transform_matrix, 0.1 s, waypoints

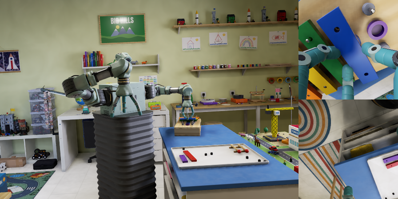R 443 -274 331, 0 0 -100, 0 100 0, 142, tips 0 -82 147, 71 41 147, -71 41 147. L 53 627 127, 2 -3 -100, 63 -78 3, 32, tips 0 30 146, 17 -11 144, -18 -11 144. Base. Camera 1637 -1097 557, -77 63 -11, 64 77 -5
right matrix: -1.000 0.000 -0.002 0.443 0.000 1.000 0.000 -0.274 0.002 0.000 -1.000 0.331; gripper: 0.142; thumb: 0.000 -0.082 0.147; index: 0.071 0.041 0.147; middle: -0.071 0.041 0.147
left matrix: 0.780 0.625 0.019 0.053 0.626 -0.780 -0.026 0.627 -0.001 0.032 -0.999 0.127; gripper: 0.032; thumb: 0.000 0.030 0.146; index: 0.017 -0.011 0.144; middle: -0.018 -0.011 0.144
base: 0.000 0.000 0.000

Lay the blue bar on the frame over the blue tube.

right matrix: -1.000 0.000 -0.001 0.444 0.000 1.000 0.001 -0.275 0.001 0.001 -1.000 0.331
left matrix: 0.781 0.625 0.014 0.053 0.625 -0.780 -0.022 0.627 -0.002 0.026 -1.000 0.114; gripper: 0.016; thumb: 0.000 0.017 0.142; index: 0.019 -0.002 0.143; middle: -0.021 -0.004 0.143
